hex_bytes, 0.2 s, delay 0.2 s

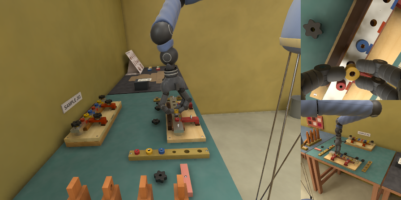R 89 351 725, 7 100 0, 94 -7 34, 15, tips 0 -19 158, 15 17 160, -15 18 160. Camera 426, -3 36 93, 100 9 0

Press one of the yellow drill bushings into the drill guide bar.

8027F782C7E9814802FF4800800800800800800800800800
